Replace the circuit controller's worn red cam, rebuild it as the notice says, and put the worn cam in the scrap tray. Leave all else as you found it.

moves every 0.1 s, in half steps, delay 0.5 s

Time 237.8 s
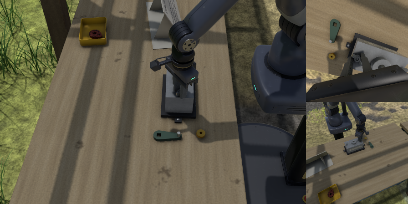C549 R520717447500600500438500579039e572595466

R500500502500382500500
R500498500500382500500
R502498500500382500500
R502498502502380500500
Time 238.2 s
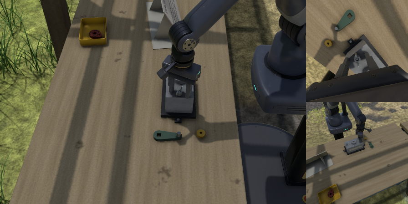C549 R520717447500600500404500527047e572595466

R502500502502380500500
R500500502500384500500
R500498502500384500500
R502498502502380500500
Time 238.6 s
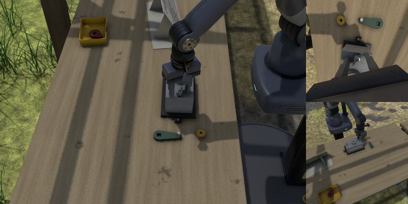C549 R519717447500600500418500442047e572595466

R502500500502380500500
R502500502500382500500
R500498502500382500500
R500498502502382500500
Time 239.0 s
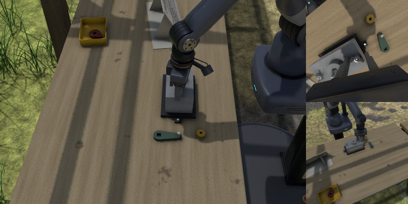C549 R519717447500600500494500400047e572595466

R500500502502382500500
R502500502500382500500
R502498502500382500500
R502498502502382500500
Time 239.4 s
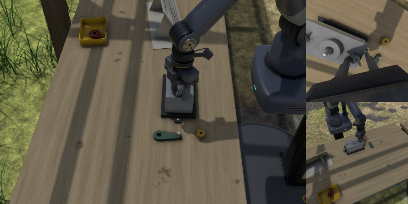C549 R520717447500600500574500433047e572595466

R500498500502382500500
R500500500500380500500
R502500502500382500500
R502498502500386500500
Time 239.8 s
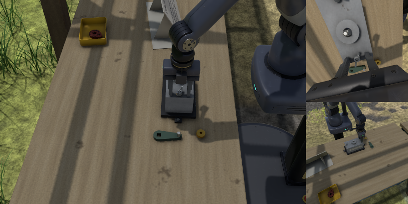C549 R520717447500600500599500516047e572595466

R502498502500404500500
R500498502500430500460
R500498502500462500460
R502500502500486500460
